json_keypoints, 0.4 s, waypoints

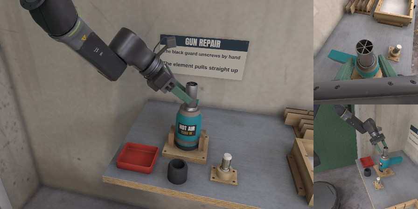R 549 -489 205, 2 -74 -67, -100 -2 0, 56. Camera -99 -324 539, 87 -11 -49, -12 -99 1
{"arm": {"points": [547.2, -400.6, 285.5, 587.2, -488.5, 204.7, 511.0, -490.3, 204.9]}}

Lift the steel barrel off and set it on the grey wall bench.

{"arm": {"points": [546.2, -431.6, 279.4, 587.2, -519.6, 199.3, 511.1, -522.1, 199.3]}}
